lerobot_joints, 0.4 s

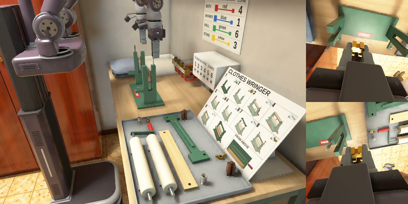R joints -6 31 12 93 0 45 6, 489 -140 322, -1 0 -100, 0 -100 0, 25. L joints -4 33 3 100 0 43 5, 482 158 326, 0 -1 -100, 2 -100 1, 25. Torso joints 880. Base. Camera 277 -1102 592, 17 86 -47, 98 -21 -3
{"right_j1.pos": -6.3, "right_j2.pos": 30.6, "right_j3.pos": 11.9, "right_j4.pos": 92.5, "right_j5.pos": -0.2, "right_j6.pos": 45.2, "right_j7.pos": 6.2, "right_grip.pos": 27, "left_j1.pos": -4.4, "left_j2.pos": 32.8, "left_j3.pos": 3.4, "left_j4.pos": 100.4, "left_j5.pos": 0.3, "left_j6.pos": 43.0, "left_j7.pos": 5.1, "left_grip.pos": 26, "t1.pos": 880.0, "forward.pos": 0.0, "left.pos": 0.0, "turn_left.pos": 0.0}

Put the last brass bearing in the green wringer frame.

{"right_j1.pos": -6.1, "right_j2.pos": 30.6, "right_j3.pos": 11.9, "right_j4.pos": 92.5, "right_j5.pos": 0.0, "right_j6.pos": 45.2, "right_j7.pos": 5.8, "right_grip.pos": 23, "left_j1.pos": -4.6, "left_j2.pos": 32.8, "left_j3.pos": 3.4, "left_j4.pos": 100.4, "left_j5.pos": 0.2, "left_j6.pos": 43.1, "left_j7.pos": 5.5, "left_grip.pos": 22, "t1.pos": 880.1, "forward.pos": -8.9, "left.pos": 66.8, "turn_left.pos": -0.1}
